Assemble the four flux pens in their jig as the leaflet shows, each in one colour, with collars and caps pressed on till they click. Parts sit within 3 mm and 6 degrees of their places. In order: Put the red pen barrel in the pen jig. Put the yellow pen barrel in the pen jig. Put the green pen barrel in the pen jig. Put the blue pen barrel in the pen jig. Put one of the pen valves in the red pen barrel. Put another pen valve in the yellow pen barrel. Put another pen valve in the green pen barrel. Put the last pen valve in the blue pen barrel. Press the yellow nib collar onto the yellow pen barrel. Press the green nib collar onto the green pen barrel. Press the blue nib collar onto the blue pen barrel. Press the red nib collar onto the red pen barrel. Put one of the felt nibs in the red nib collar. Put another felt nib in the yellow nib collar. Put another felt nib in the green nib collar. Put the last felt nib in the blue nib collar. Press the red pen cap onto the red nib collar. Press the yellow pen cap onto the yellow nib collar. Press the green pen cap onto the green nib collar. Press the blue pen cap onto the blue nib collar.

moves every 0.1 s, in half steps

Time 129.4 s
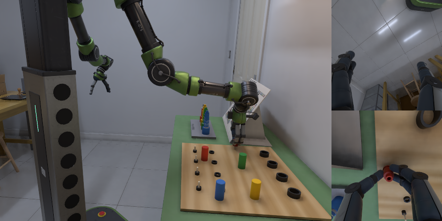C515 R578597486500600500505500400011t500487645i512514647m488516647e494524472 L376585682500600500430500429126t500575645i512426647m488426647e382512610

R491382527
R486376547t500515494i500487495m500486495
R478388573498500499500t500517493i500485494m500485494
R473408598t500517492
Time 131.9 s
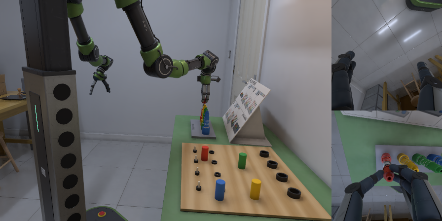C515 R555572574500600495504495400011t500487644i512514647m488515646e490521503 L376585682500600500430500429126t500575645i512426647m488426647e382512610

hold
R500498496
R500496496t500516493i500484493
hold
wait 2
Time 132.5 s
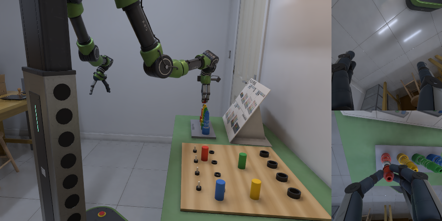C515 R555572574500600495504495400011t500487645i512514646m488515646e490521503 L376585682500600500430500429126t500575645i512426647m488426647e382512610

R501504498498500499500
R501510498
R501518498
R501522498
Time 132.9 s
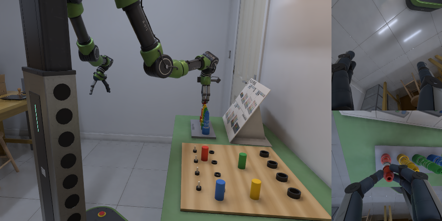C515 R556574574500600494504494400011t500487645i512514646m488515646e491521503 L376585682500600500430500429126t500575645i512426647m488426647e382512610

R501524498
R499524497
R499522497501500498500
R499522497
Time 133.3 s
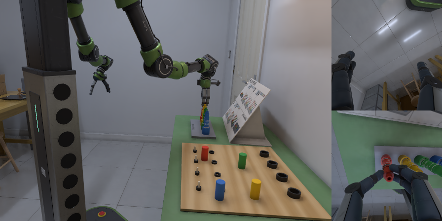C515 R556578574501600494504494400011t500487645i512514646m488515646e490521503 L376585682500600500430500429126t500575645i512426647m488426647e382512610

R499518497
R499516497
R499514497
R499514497
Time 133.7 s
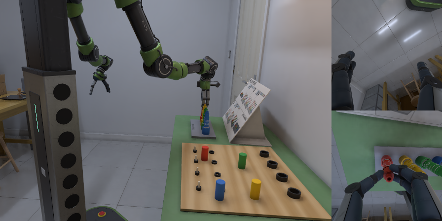C515 R556580574501600494504494400010t500487645i512514646m488515646e490521503 L376585682500600500430500429126t500575645i512426647m488426647e382512610

hold
R500510496
R500500496
R500490496
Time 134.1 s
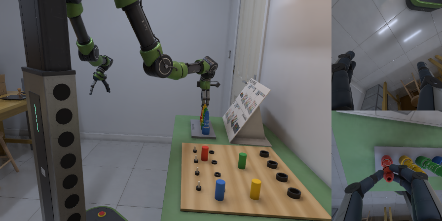C515 R556580574501600494504494400010t500487645i512513646m488515646e491521503 L376585682500600500429500429126t500575645i512426647m488426647e382512610

R500488496
hold
hold
hold
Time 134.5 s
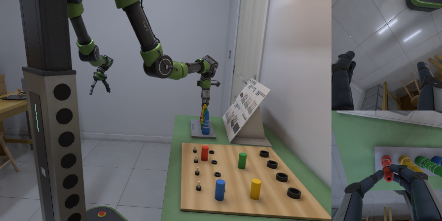C515 R556579574501600494504494400011t500487645i512513646m488515646e490521503 L376585682500600500430500429126t500575645i512426647m488426647e382512610

hold
R499498497
hold
R499500497t500508497i500492497m500492497
R499504497t500500499i500499500m500499500
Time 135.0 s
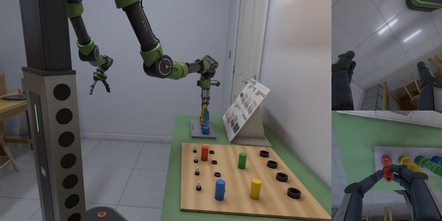C515 R556579574501600494504494400012t500486645i512514646m488515646e490521503 L376585682500600500430500429126t500575645i512426647m488426647e382512610

R499506497t500499500i500502500m500502500
Rt500498500i500503500m500503500
Rt500497500i500504500m500504500
Rt500495500i500505500m500505500
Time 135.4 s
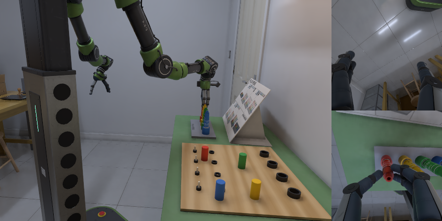C515 R556579574501600494504494400018t500483645i512517647m488519646e490521503 L376585682500600500430500429126t500575645i512426647m488426647e382512610

R499494497t500495500
R499486497m500501500
R499462497
R499430497
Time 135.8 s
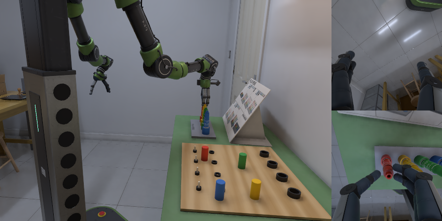C515 R556576574501600494504494400025t500479645i512521647m488521646e490521503 L376585682500600500430500429126t500575645i512426647m488426647e382512610

R488418477
R467432441500502500500
R447462404502506501500
R434490383502506501500
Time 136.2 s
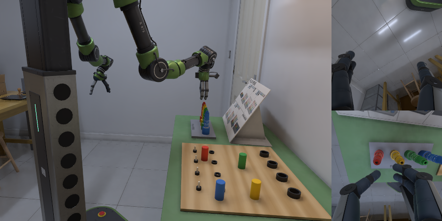C515 R551566565501600495503495400025t500478645i512521647m488521646e486524498 L376585682500600500429500429126t500575645i512426647m488426647e382512610

R431510372502506501500
R432520367502506501500
R437526366502508501500
R443528364
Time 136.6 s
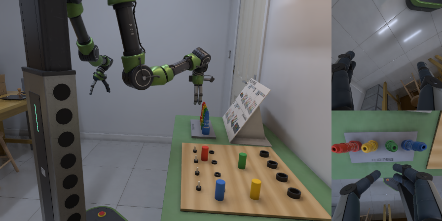C515 R540569544501600497499497400025t500478645i512521647m488521646e470530483 L376585682500600500430500429126t500575645i512426647m488426647e382512610

R448530363501506503500
R453530362501506503500
R460530358502508501500
R468528356500508500500
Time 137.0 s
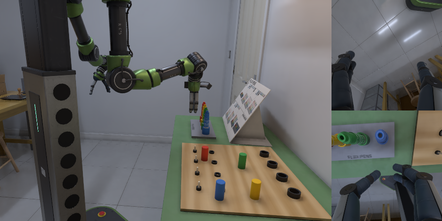C515 R533574521500600498495498400025t500478645i512521647m488521646e455532473 L376585682500600500429500429126t500575645i512426647m488426647e382512610

R474528355500508500500
R481528354500506500500
R488530354502506501500
R495532354502506501500
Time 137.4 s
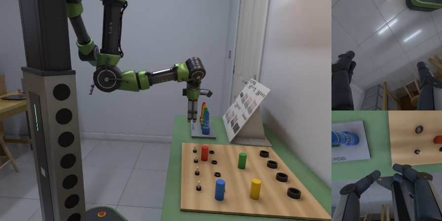C515 R530579498500600499491499400025t500478645i512521647m488521646e443531473 L376585682500600500430500429126t500575645i512426647m488426647e382512610

R499534356500506500500
R501534364500506500500
R501534383500506500500
R502532413
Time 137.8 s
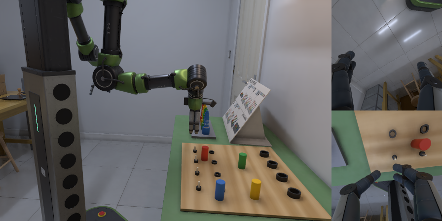C515 R530584477500600501488501401025t500478645i512521647m488521646e443531477 L376585682500600500430500429126t500575645i512426647m488426647e382512610

R502526445
R503514471
hold
hold
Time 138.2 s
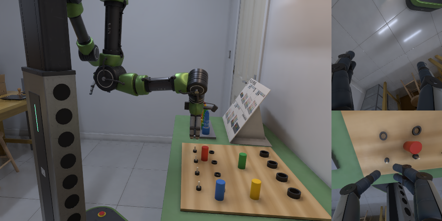C515 R530587473500600500487500401025t500478645i512521647m488521646e445531478 L376585682500600500430500429126t500575645i512426647m488426647e382512610

hold
hold
R499518497t500504500i500495500m500496500
R499538497
R498558499i500495500m500496500
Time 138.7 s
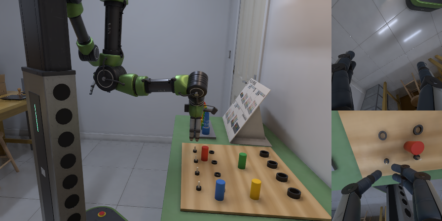C515 R530590472500600500487500401019t500482645i512517647m488518646e445531478 L376585682500600500430500429126t500575645i512426647m488426647e382512610

R498564499t500504501i500495500m500495500
R498558499
R499546497t500499500i500499500m500499500
R499528497t500505498i500495499m500496499
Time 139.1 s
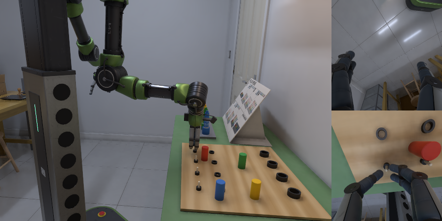C515 R530599473500600500487500401013t500484646i512514647m488514646e446531477 L376585682500600500430500429126t500575645i512426647m488426647e382512610

Rt500502500i500499500m500498500
Rt500505499i500497499m500497499
Rt500508497i500494497m500495498
Rt500499500i500501500m500500501
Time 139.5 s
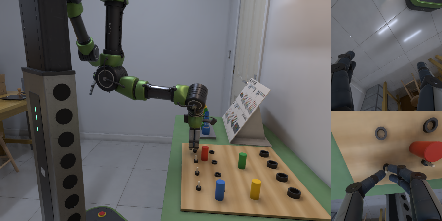C515 R530600472500600500487500401002t500490643i512509645m488510645e446531477 L376585682500600500430500429126t500575645i512426647m488426647e382512610

hold
Rt500495503i500504502
Rt500498501m500501500
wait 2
Rt500505500i500495500m500495500
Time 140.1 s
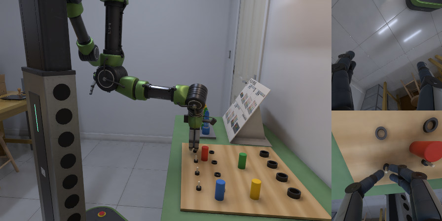C515 R530600472500600500487500401009t500486645i512513647m488512646e446531477 L376585682500600500430500429126t500575645i512426647m488426647e382512610

hold
Rt500505500i500494500
Rt500505500i500494500m500495500
Rt500502499i500498499m500499499
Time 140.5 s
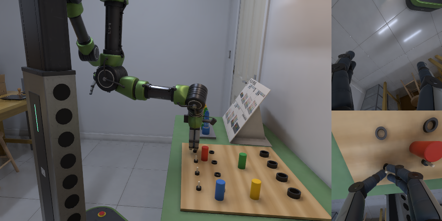C515 R530600472500600500487500401000t500491646i512508648m488507647e446531477 L376585682500600500430500429126t500575645i512426647m488426647e382512610

hold
hold
R498498499
R498494499
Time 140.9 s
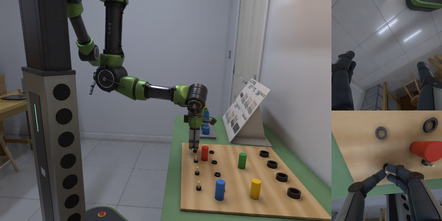C515 R530600473500600500487500401000t500491645i512508647m488507646e446531477 L376585682500600500430500429126t500575645i512426647m488426647e382512610

R498492499
R501490498
R501488498
R500478504
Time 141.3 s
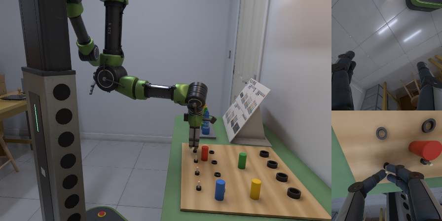C515 R530598473500600500487500401000t500491645i512508647m488507646e445531477 L376585682500600500430500429126t500575645i512426647m488426647e382512610

R500464516
R498452543
R496444579
R495444608498500499500
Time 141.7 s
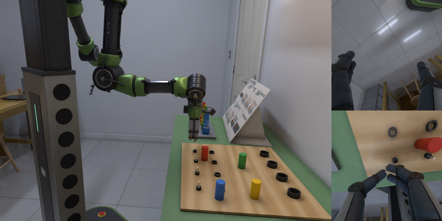C515 R530591481500600500487500401000t500491645i512508647m488507646e443531477 L376585682500600500430500429126t500575645i512426647m488426647e382512610

R494448626
R497452635
R501454637
R507456638501500498500
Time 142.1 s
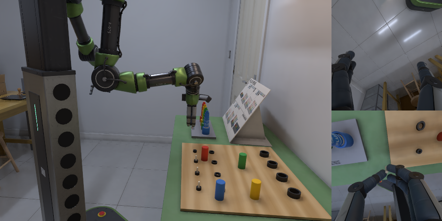C515 R529583503500600498487498401000t500491645i512508647m488507646e442531472 L376585682500600500430500429126t500575645i512426647m488426647e382512610

R512456639
R519456638501500498500
R526456638
R533456638501500498500
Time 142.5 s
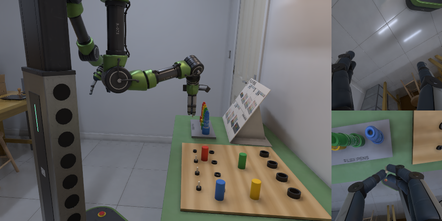C515 R533576525501600497487497401000t500491645i512508647m488507646e451532472 L376585682500600500429500429126t500575645i512426647m488426647e382512610

R540456634
R545456633500500500500
R552456630
R557456628500500500500
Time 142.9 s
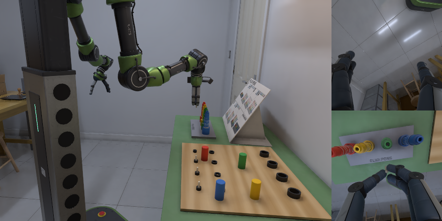C515 R540569547501600496488496401000t500491645i512508647m488507646e466531481 L376585682500600500429500429126t500575645i512426647m488426647e382512610

R561460626499500497500
R562470620
R562482612
R553498591
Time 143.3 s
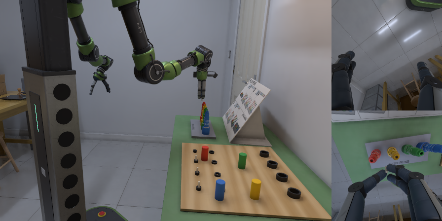C515 R550565567502600495487495401000t500491645i512508647m488507646e481526495 L376585682500600500430500429126t500575645i512426647m488426647e382512610

R535512562
R520518533
R507512511501500498500
R503504502
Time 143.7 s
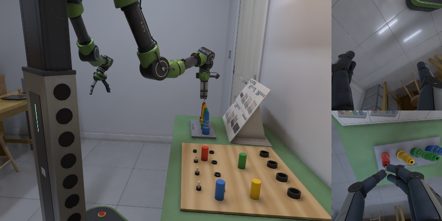C515 R554567573502600495487496401000t500491645i512508647m488507646e487523501 L376585682500600500430500429126t500575645i512426647m488426647e382512610

hold
hold
hold
R499502497497500501500
R499504497496500500500
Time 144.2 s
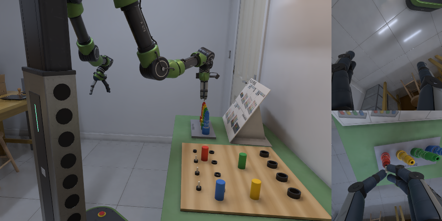C515 R554568573503600495487495401000t500491645i512508647m488507646e487523501 L376585682500600500430500429126t500575645i512426647m488426647e382512610

R498506499
R499510497
R499512497
R500512496
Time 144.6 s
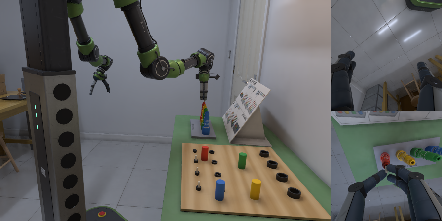C515 R554569574503600493487494401000t500491645i512508647m488507646e487523502 L376585682500600500430500429126t500575645i512426647m488426647e382512610

R499510497
R499510497
hold
hold
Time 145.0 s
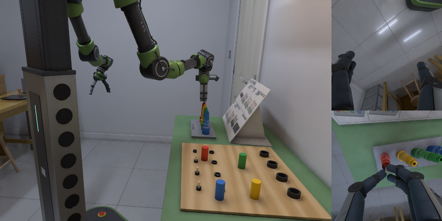C515 R554571574503600493487494401000t500491645i512508647m488507646e487523501 L376585682500600500430500429126t500575645i512426647m488426647e382512610

hold
hold
R500502496t500500501
R500504496t500500501i500499500
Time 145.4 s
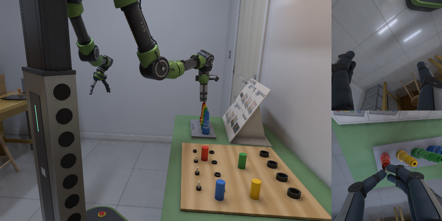C515 R554571574503600493487494401000t500491645i512508647m488507646e486523501 L376585682500600500430500429126t500575645i512426647m488426647e382512610

Rt500499500i500502500m500502500
Rt500497499i500503500m500503500
R499494497t500496499i500505500m500505500
R499482497t500495500i500506500m500505501
